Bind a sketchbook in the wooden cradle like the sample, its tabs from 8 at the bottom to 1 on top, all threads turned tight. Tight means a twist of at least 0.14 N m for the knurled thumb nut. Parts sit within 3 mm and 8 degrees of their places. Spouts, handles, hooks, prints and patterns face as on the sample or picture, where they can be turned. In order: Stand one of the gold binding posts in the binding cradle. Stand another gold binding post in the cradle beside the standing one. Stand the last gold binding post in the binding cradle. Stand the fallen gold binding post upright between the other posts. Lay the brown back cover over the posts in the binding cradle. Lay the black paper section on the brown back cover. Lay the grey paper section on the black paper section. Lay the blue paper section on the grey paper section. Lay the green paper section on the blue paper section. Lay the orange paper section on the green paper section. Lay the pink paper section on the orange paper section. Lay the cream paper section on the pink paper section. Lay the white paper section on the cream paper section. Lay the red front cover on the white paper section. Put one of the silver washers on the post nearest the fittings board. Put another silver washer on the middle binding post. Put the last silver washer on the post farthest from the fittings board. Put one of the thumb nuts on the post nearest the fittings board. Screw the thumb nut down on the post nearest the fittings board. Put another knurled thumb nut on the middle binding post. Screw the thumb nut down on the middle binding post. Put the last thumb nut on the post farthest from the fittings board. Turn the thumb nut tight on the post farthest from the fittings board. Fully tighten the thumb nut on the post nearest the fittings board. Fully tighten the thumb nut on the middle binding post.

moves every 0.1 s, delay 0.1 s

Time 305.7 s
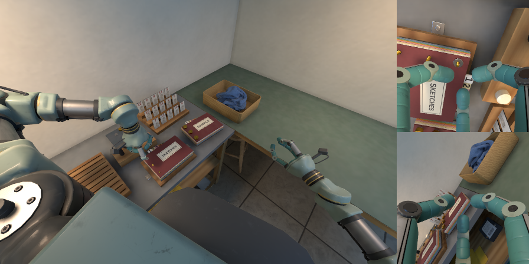C548 R586627346460502592510599502026t500479646i518510646m482511646e620615223 L442635342500600500400500500027t500521633i518489632m481490633e383555310 E528548

L465482527500483500500
L462489530500481500500
L461494532500480500500
L461497532500480500500
L461499531501480501500
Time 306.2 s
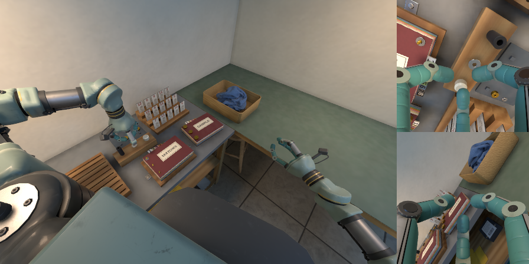C548 R582624348461502592510599502026t500479646i518510646m482511646e616612225 L424628357501600499403500476027t500521633i518489632m481490633e376551308 E528548

L461500531501480501500
L461501531501480501500
L461503532501480500500
L461506532500480500500
L462511531500481500500
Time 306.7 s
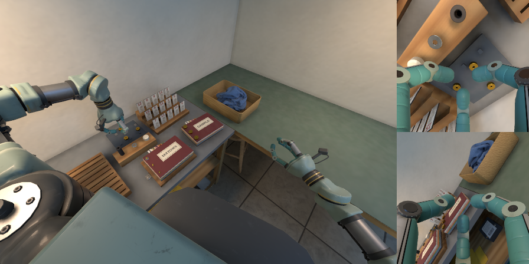C548 R582624348461502592510599502026t500479646i518510646m482511646e616612225 L405629372501600499416500446027t500521633i518489632m481490633e377552310 E528548

L463517530500481501500
Re500500503 L465526528501482501500e518503524
L467531526501483501500
L470532523501485501500
L475531519501488501500
